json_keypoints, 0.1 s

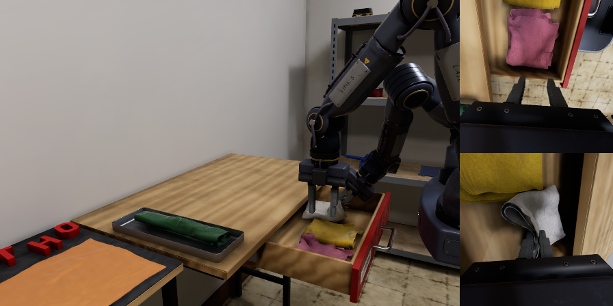R 431 -124 752, 63 1 -78, 78 2 63, 11. L 378 249 876, 0 0 -100, -100 -2 0, 40. Base. Camera 147 1035 1219, 52 -82 -24, -85 -53 -3
{"right": {"points": [355.7, -125.7, 845.7, 418.8, -124.3, 742.5, 442.7, -123.8, 761.7]}, "left": {"points": [378.7, 249.5, 996.0, 348.4, 248.5, 876.1, 408.5, 249.9, 876.0]}, "base": [0.0, 0.0, 0.000]}

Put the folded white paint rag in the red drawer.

{"right": {"points": [355.9, -125.9, 845.1, 410.9, -124.9, 737.5, 433.8, -124.4, 752.8]}, "left": {"points": [378.7, 249.3, 996.0, 348.4, 248.5, 876.1, 408.4, 249.9, 876.0]}}
